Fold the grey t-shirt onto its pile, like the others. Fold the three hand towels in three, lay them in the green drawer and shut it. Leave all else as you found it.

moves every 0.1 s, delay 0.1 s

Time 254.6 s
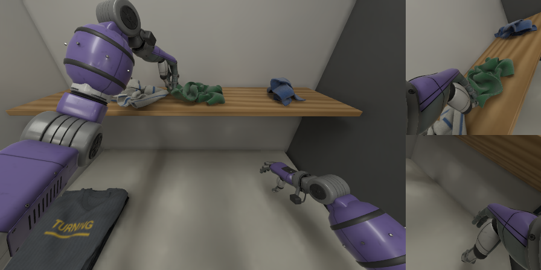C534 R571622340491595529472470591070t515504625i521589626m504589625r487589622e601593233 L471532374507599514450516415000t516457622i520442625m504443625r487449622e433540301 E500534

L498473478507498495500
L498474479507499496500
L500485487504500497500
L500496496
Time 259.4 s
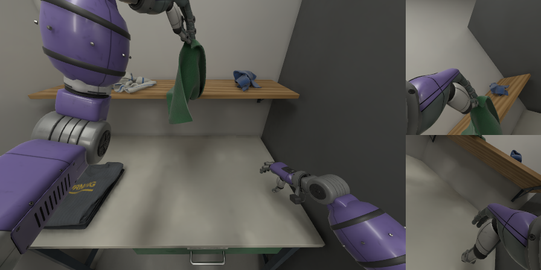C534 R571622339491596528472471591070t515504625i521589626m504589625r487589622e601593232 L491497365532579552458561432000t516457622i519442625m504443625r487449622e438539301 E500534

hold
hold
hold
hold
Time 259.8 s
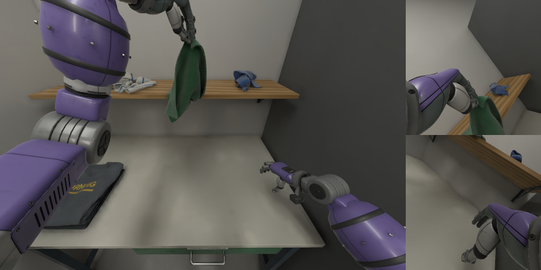C534 R571622340491596528472470591070t515504625i521589626m504589625r487589622e601593233 L491497365532579552458561433000t516457622i519442625m504443625r487449622e438540302 E500534

hold
hold
hold
hold
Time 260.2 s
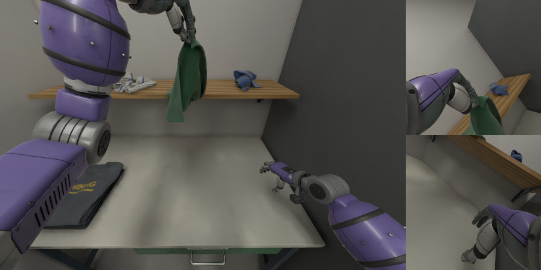C534 R571622340491596528472470591070t515504625i521589626m504589625r487589622e601593233 L491497365532579552458561433000t516457622i519442625m504443625r487449622e438540302 E500534

hold
hold
hold
hold
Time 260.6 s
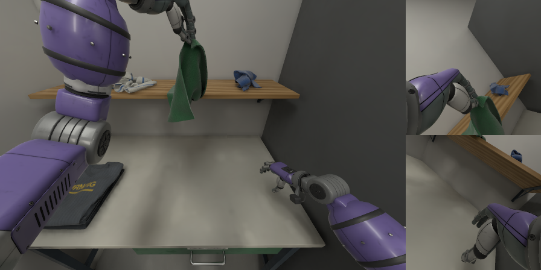C534 R571622340491596528472471591070t515504625i521589626m504589625r487589622e601593233 L491497365532579552458561433000t516457622i519442625m504443625r487449622e438540302 E500534

hold
hold
hold
hold
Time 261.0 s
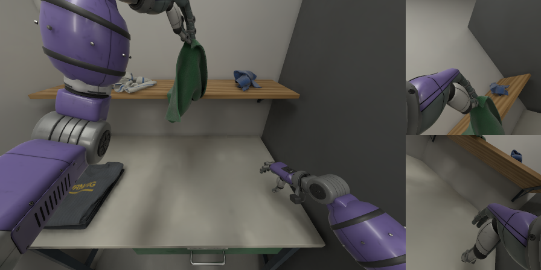C534 R571622340491596528472471591070t515504625i521589626m504589625r487589622e601593233 L491497365532579552458561433000t516457622i519442625m504443625r487449622e438540302 E500534

hold
hold
hold
hold
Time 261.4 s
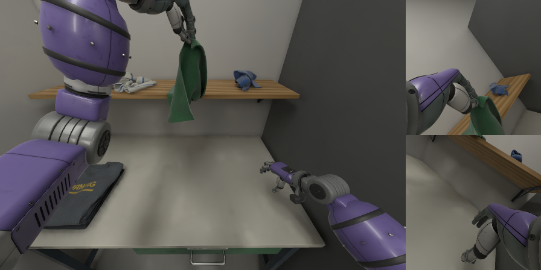C534 R571622340491596528472471591070t515504625i521589626m504589625r487589622e601593233 L491497365532579552458561433000t516457622i519442625m504443625r487449622e438540302 E500534

hold
hold
hold
hold
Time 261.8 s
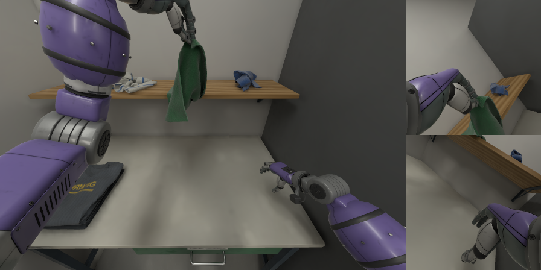C534 R571622340491596528472471591070t515504625i521589626m504589625r487589622e601593233 L491497365532579552458561433000t516457622i519442625m504443625r487449622e438540302 E500534

hold
hold
hold
hold
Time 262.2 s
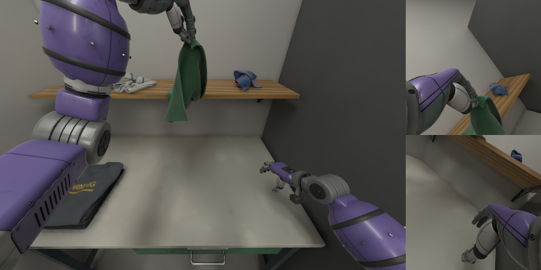C534 R571622340491596528472471591070t515504625i521589626m504589625r487589622e601593233 L491497365532579552458561433000t516457622i519442625m504443625r487449622e438540302 E500534

hold
hold
hold
hold
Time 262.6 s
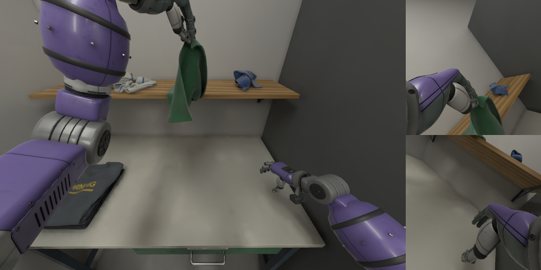C534 R571622340491596528472471591070t515504625i521589626m504589625r487589622e601593233 L491497365532579552458561433000t516457622i519442625m504443625r487449622e438540302 E500534

hold
hold
hold
hold
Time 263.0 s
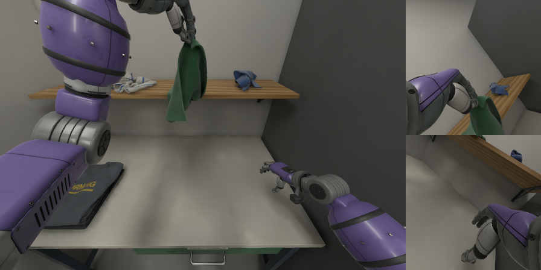C534 R571622340491596528472471591070t515504625i521589626m504589625r487589622e601593233 L491497365532579552458561433000t516457622i519442625m504443625r487449622e438540302 E500534

hold
hold
hold
hold
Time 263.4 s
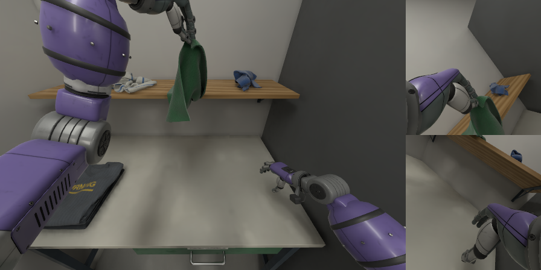C534 R571622340491596528472471591070t515504625i521589626m504589625r487589622e601593233 L491497365532579552458561433000t516457622i519442625m504443625r487449622e438540302 E500534

hold
hold
hold
hold
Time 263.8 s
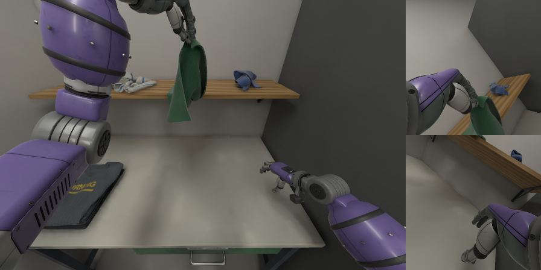C534 R571622340491596528472471591070t515504625i521589626m504589625r487589622e601593233 L491497365532579552458561433000t516457622i519442625m504443625r487449622e438540302 E500534

hold
hold
hold
hold
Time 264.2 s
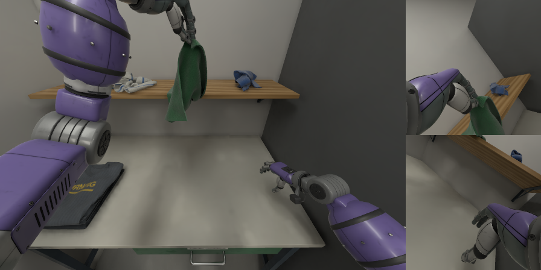C534 R571622340491596528472471591070t515504625i521589626m504589625r487589622e601593233 L491497365532579552458561433000t516457622i519442625m504443625r487449622e438540302 E500534

R498494501500502506500r500501500 L500502497
R496489502499503513500i500501500m500501500 L500504495
R494486503499504516500 L501505494501500499500
R495486503499504516500t500499500r500501500 L501505494501501499500
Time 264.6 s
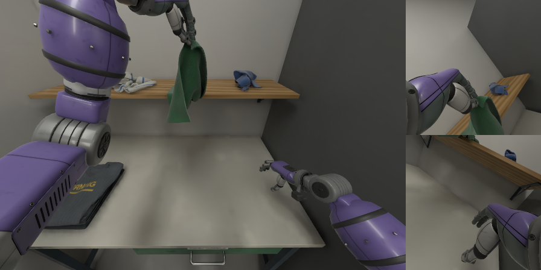C534 R569619340481594528478469592071t515504625i521589626m504589625r487590622e601593233 L491498363532579552458561433000t516457622i519442625m504443625r487449622e438541302 E500534

R494487503499504516500 L501506493
R494487502500504516500i500501500m500501500 L500505493501501500500
R494488502500504516500 L501505494
R494487502499504516500r500501500 L501505494501500499500
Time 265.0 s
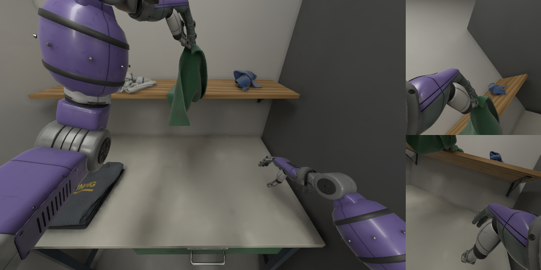C534 R566614341462588529491466593072t514503625i521590626m504590625r487591622e599594233 L491501361533578553458562434000t516457622i519442625m504443625r487449622e437544301 E500534

R494487503499504516500 L501505494
R494487503499504516500t501499500i500501500m500501500 L501506494
R494488502499503515500 L500505494501501500500
R494488502499503516500r500501500 L500506493
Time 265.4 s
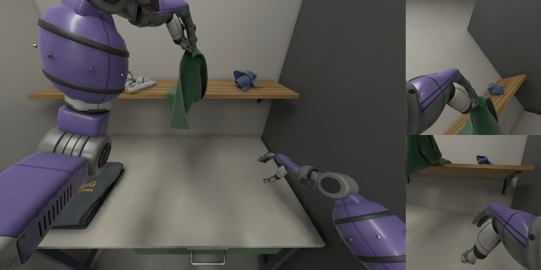C534 R563608342445578530504466594073t515503625i521591626m504591625r487592622e597596233 L492503358534577553459563435000t516457622i519442625m504443625r487449622e436547300 E500534

R494488502500504516500 L500506493
R494488502499504516500t500499500i500501500m500501500 L501505493500500499500
R493487502499504516500 L501505494501501499500
R493488503499504515500t500499500 L501505494
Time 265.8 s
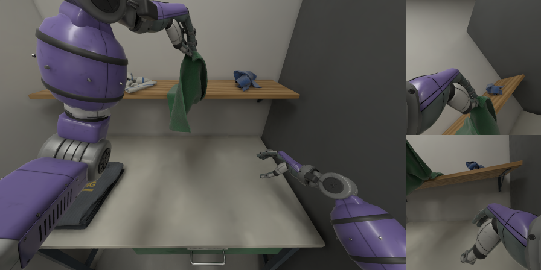C534 R560602343431564532516470594075t515502625i521592626m504592625r487592622e594599233 L492505356535576554459564436000t516457622i519442625m504443625r487449622e435550300 E500534

R493488503500504516500 L501505494
R494488502500504516500t500499500i500501500m500501500r500501500 L501505493501500499500
R493489502499504516500 L501506494
R493489502499504515500t500499500 L500505494
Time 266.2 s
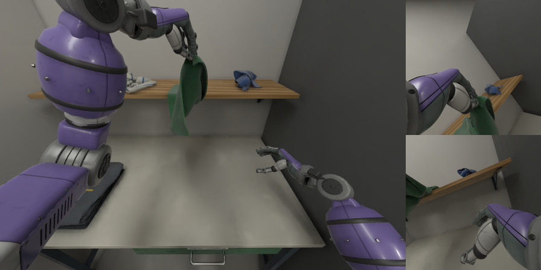C534 R557597344420547536528476593076t515501625i521593626m504593625r487593622e589602233 L492507353536575555459566437000t516457622i519442625m504443625r487449622e434553299 E500534

R493488502499504515500 L500505494501501500500
R493488502499504516500t500499500m500501500r500501500 L501506494
R492488502499504516500 L501506493501501499500
R492488502500504516500i500501500 L501505493
